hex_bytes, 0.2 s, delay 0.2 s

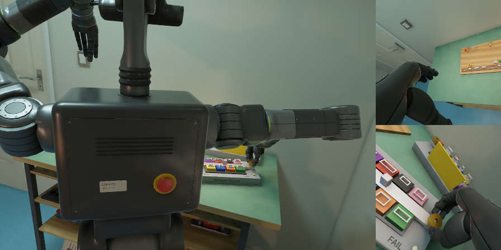R 338 519 1014, 0 100 -1, -19 1 98, 22, tips 15 29 124, 24 66 126, 6 65 125, -10 42 57, -21 41 51. L -311 98 865, 0 100 0, 23 0 -97, 96, tips 15 12 123, 21 -106 124, 4 -106 125, -13 -107 122, -28 -104 102. Base. Camera 598, 3 34 94, 100 -9 0

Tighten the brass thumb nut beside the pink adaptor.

8077FD80180B80BB6DED280483E7E58007DD7EF8037DC7F48008008007FB7FE811800800800800800800000800800800800800800800800800800800800800800800800800800
